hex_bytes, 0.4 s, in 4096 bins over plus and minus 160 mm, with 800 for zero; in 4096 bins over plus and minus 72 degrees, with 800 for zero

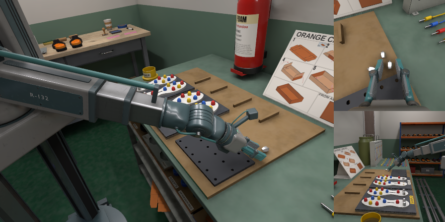R 217 484 475, 75 66 9, 11 1 -99, 32. Base. Camera 525, -7 54 84, 99 12 0

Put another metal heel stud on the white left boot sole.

7BB800837800800800AB9800800800
